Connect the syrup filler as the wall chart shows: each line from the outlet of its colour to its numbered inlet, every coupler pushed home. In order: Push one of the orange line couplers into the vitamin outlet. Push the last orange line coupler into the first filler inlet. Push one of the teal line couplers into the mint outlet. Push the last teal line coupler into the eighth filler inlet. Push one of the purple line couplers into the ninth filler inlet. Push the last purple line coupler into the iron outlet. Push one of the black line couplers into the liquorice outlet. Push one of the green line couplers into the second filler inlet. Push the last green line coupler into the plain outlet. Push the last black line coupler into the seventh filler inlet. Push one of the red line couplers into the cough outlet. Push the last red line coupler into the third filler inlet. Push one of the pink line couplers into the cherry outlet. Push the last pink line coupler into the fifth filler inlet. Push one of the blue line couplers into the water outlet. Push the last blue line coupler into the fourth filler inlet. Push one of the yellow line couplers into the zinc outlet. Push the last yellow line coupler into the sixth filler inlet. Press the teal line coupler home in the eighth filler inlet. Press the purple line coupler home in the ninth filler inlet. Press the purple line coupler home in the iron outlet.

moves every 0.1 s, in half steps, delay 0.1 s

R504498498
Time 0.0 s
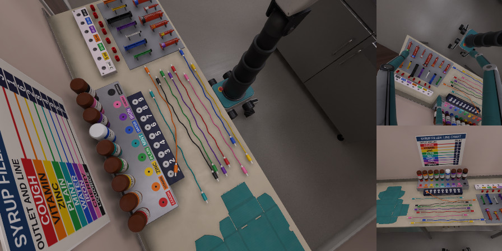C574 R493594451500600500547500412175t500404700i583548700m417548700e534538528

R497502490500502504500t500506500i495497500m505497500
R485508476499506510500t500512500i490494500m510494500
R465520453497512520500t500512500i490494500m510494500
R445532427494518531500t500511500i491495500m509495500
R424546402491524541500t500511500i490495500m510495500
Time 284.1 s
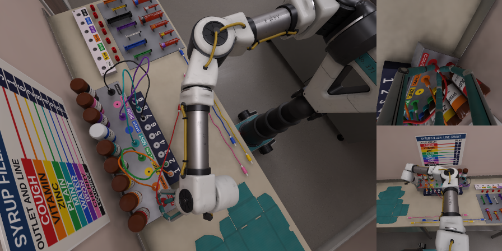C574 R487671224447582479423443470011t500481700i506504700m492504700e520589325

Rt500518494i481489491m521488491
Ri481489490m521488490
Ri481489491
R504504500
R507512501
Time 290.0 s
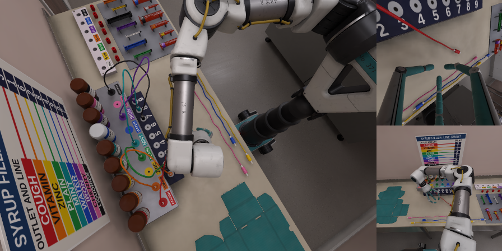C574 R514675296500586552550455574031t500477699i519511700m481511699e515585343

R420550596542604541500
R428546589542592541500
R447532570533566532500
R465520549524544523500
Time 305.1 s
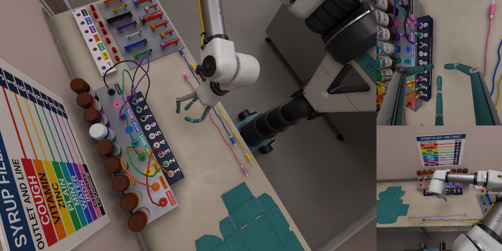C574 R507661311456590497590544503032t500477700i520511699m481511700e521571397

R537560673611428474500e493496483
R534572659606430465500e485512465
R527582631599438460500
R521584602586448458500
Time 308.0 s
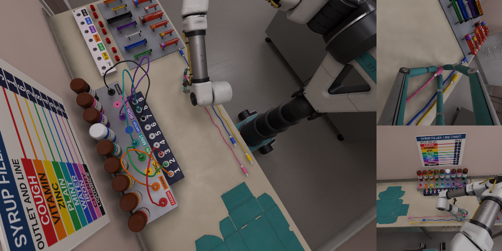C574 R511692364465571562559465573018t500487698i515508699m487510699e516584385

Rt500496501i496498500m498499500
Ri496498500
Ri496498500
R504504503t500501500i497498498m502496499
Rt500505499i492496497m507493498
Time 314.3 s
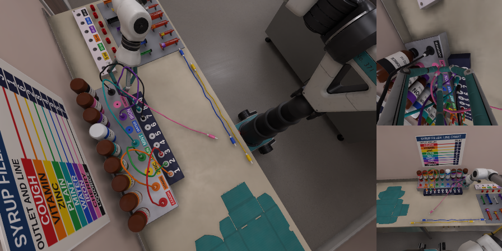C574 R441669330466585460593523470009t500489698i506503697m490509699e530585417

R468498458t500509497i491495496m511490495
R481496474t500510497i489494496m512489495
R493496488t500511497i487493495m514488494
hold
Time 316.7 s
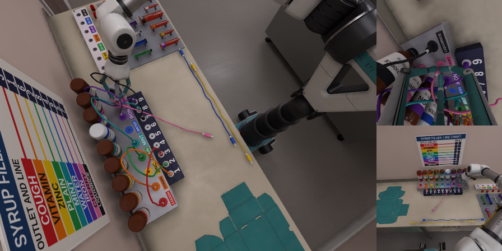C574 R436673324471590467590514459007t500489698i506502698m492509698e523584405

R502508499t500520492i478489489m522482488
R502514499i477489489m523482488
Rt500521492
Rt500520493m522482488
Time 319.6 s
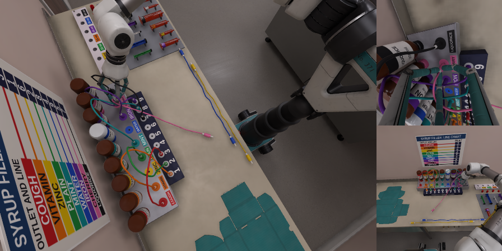C574 R435671323471590467595522477005t500494698i513507699m494504698e522584403

R507532505
R507530505
R508524507
R511522508
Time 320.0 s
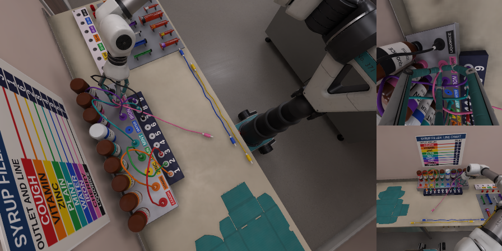C574 R435673323470589466595523477005t500494698i512506699m494503698e523585404

hold
R511520503
R508518502
R507512501
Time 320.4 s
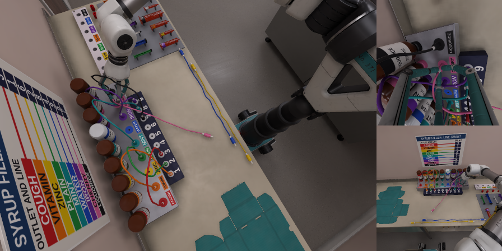C574 R435673323470589466594523477005t500493698i512506699m493502698e523585404

R505506502
R505504502
R505502502
hold
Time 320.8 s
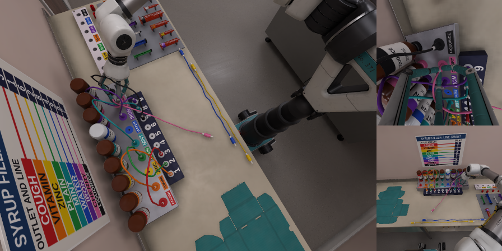C574 R435673323471589466595522477005t500493698i512506699m494503698e523585404

hold
R508498502
R507496501i473486488m525487488
Rt500512495i480490492m517491492
R505496502t500498499i494498497m501500498
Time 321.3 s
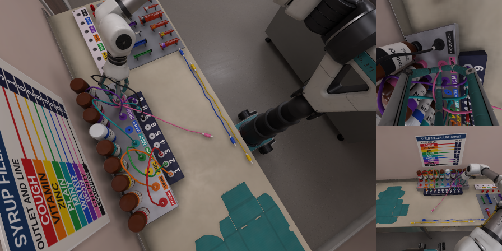C574 R435673323471590467595522477005t500493698i512506699m494503698e523585404

Rt500488501i504504500m490507501
R505496502t500486501i506505500m488508501
Rt500488502i507505501m488509502
Rt500497501i503502501m491506502
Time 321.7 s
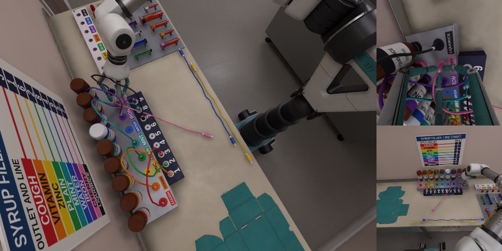C574 R436673324471590467595522477020t500482699i515509699m487507698e523585404

Rm494504501
R504496498
R508494502
R515490510
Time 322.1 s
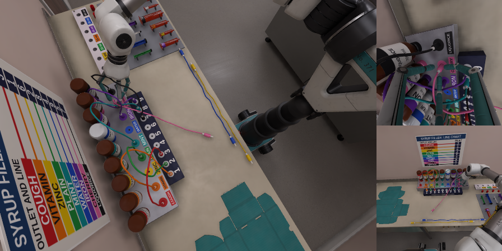C574 R436673324471590467595522477030t500479700i518511700m480512700e523585404

R529482525m498501501e520488532
R544474544t500498500i502501500m497502501
R561468563m498502500
R577464579
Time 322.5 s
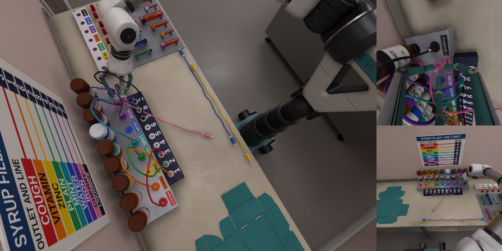C574 R440670328471590467595522477033t500478700i519511700m478512700e525583409

R600466601m500501500
R623468618m501501500
R641476631m502499500
R648486631m503498500
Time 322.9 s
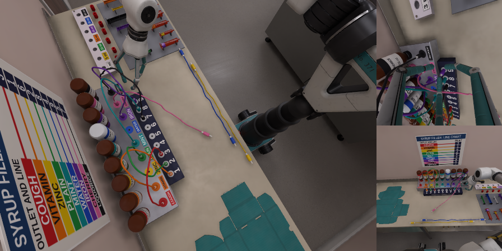C574 R457665347470590467595523477034t500477700i520512700m478513700e543585432

R645494622502496499500
R639502602504488498500
R629506567510470497500e612554560
R617512528514452497500
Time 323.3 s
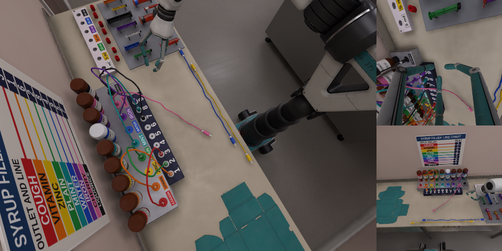C574 R479665364472590466596523482032t500477700i520512700m481511700e565595448

R601514482517428498500
R589518445520408498500
R584520420518388499500
R584522407513374500500
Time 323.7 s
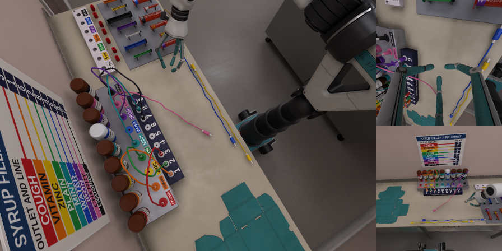C574 R493667361484593466596523518032t500477700i520512700m481511700e568596449

R586522402504360500500
R585524397497352499500
R580526387486344499500e391464420
R575530373476342497500e379466397
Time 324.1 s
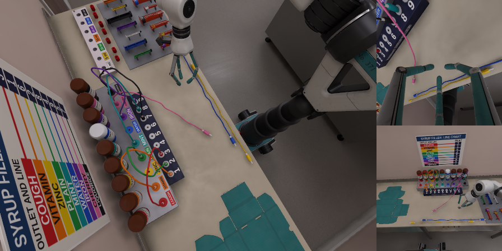C574 R507672346509594468558521579032t500477700i520512700m481511700e555591442

R564534361464344497500e372476376
R552536356455350497500e377496360
R538536359447358494500e386520352
R526534363443368495500e403538350
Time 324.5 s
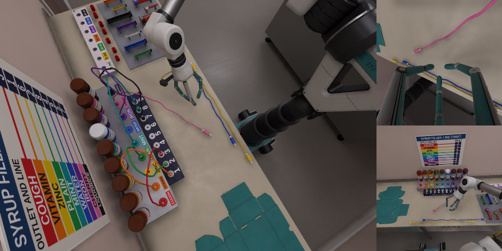C574 R519677323541587473475540588032t500477700i520512700m481511700e530587417

R519532371440384494500e420552357
R516528378441400491500e437558361
R516528394446418493500
R512522409455436492500
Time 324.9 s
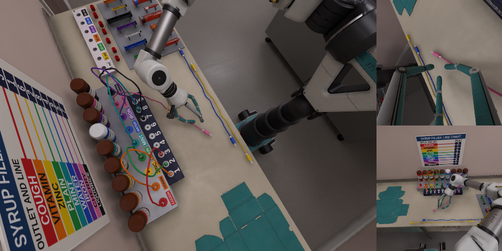C574 R523682304560577478437563545032t500477700i520512700m481511700e519594394

R509514436468456495500
R508508459478474498500
hold
R504500491
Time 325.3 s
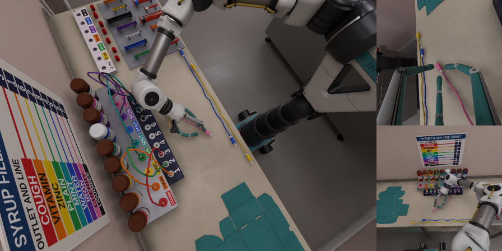C574 R524683296566572479432569523032t500477700i520512700m481511700e516599385

hold
hold
hold
hold
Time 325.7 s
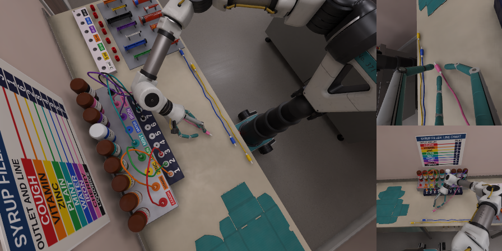C574 R524684295566572479431570521032t500477700i520512700m481511700e516600385

R511500503500506500500
R521502505499514498500
R534508509499526498500
R541516509498534496500
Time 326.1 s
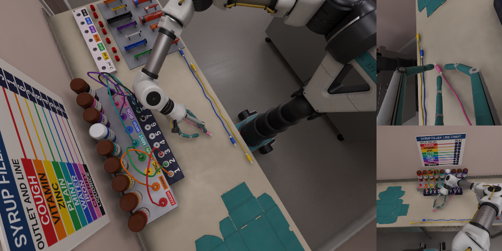C574 R526684296565571475433570525032t500477700i520512700m481511700e517600389

R541524509498534496500
R536530508498530496500
R525532505
R515532503
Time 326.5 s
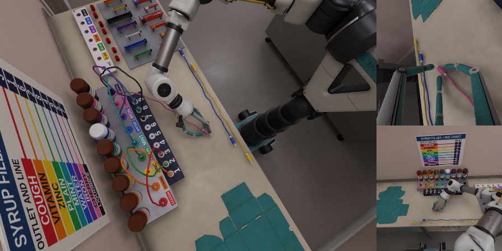C574 R531689296562570464439571535032t500477700i520512700m481511700e521603398

R509526500500504500500
R504520500
hold
hold
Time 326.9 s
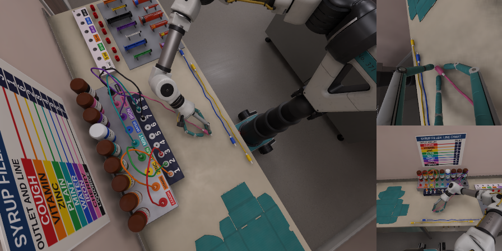C574 R532692296561570463440572536030t500477700i519509699m481508699e521604398

Rm499504501
Rt500504500i498503501m503502501
Rt500506500i496501501m505501501
Rt500506500
Rt500506500i496501501m505500501
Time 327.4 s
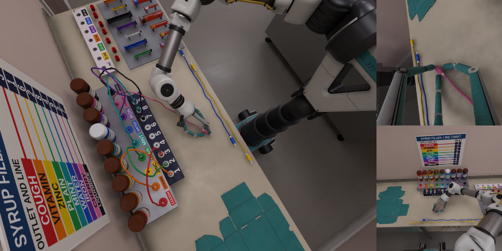C574 R532692297561570463440572536021t500482700i517506699m485505699e521605398

Rt500506500i496501501m505500501
R504502498t500501500i496501501m506500500
Ri495500500m501503499
Rt500506498i495500499m507499498
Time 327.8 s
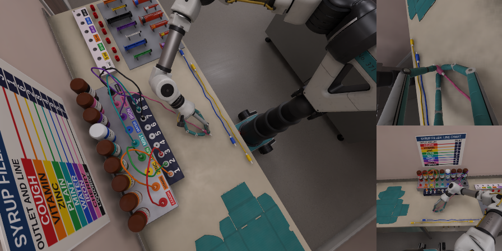C574 R532692297561570463440572536015t500486700i514505699m488504700e521605398

Rt500512496i489497496m513495495
Rt500517494i484494493m520491492
Ri483493493
R502496499t500514495
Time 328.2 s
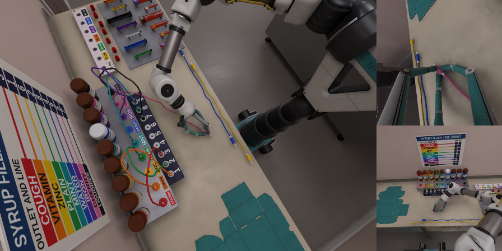C574 R532692296561570463440572536012t500488699i512504699m489504699e521605398

R500492500t500513496m519490492e498492501
R496482502e500488504
R496472505e499482507
R496460505t500509497i482493493m520490492
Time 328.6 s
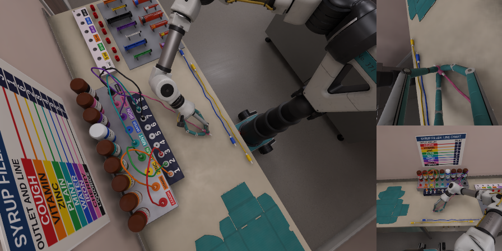C574 R532691297561570463440572536009t500491698i512504699m489504699e521603398

R494454506
R493454504
R495462503
R498474501
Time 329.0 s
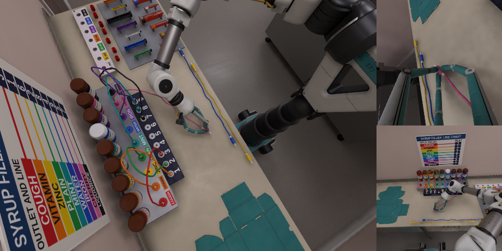C574 R530685298561570463440571536009t500491698i512504699m489504699e521600400

hold
Ri481494493
hold
hold
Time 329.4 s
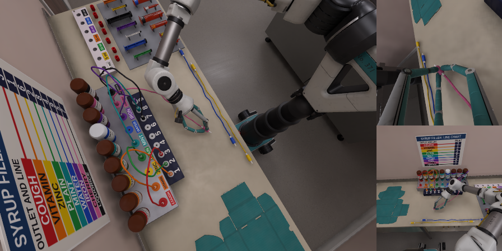C574 R530683298561570463440571536009t500491698i511504699m489504699e521600400

Rt500508498m521491491
hold
R500492500497498504500
R493482499496496514500m522492491
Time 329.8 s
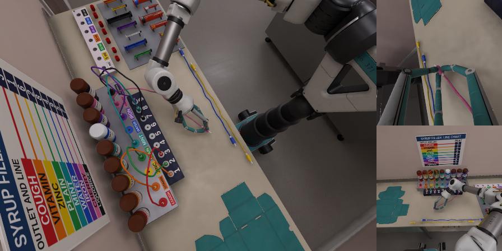C574 R530683298561570463440571536009t500492698i511505699m489504699e521600400

R479464500489492531500
R465444498485484551500
R449430498480476572500m521493492
R435424497479466591500e522434545
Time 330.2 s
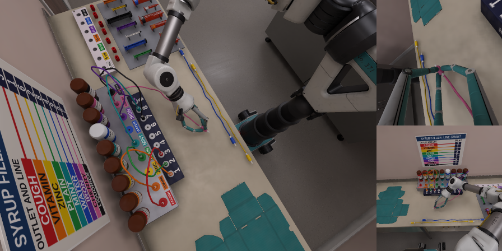C574 R525678298550577461427562529009t500492698i511505699m489504699e523594405

R423432496483456607500
R416450495491448618500
R415468494500444623500
R414482492511444621500
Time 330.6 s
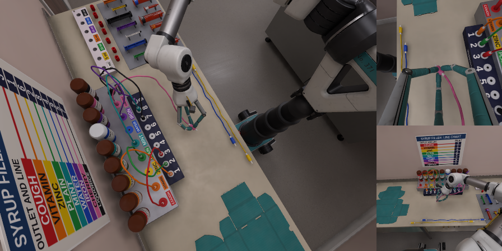C574 R511670297511591461401514504009t500492698i511505699m489504700e526584410

R413492490521448616500
R414500487529454605500t500506498i481494492m522493491e479458452
R414504480531462590500
R416510475528472569500
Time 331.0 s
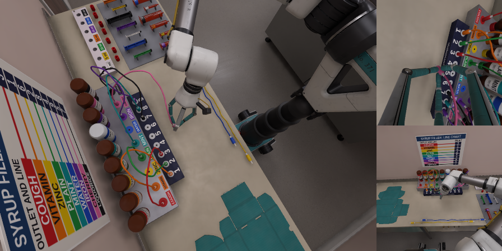C574 R496669297471589466410462479009t500492698i511505699m489504699e524580406

R420514470522480549500
R429514470
R442512472i481495493m522494491
R455506476
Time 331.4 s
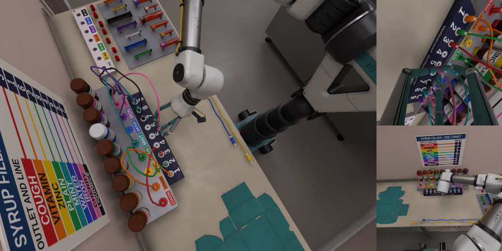C574 R481671292447580471430440461009t500492698i511505698m489504699e519578394

R468500483
hold
Rt500511496i483492494m519490492
hold
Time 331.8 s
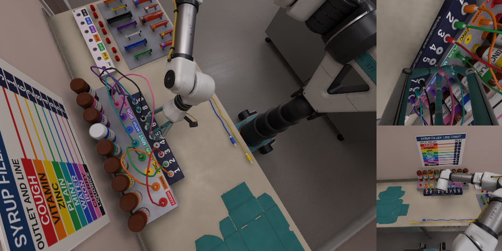C574 R475672290446579472431439460009t500492698i511505698m489505699e518578392

hold
R502506499m520491492
R502514499502500499500
R502522499503500496500
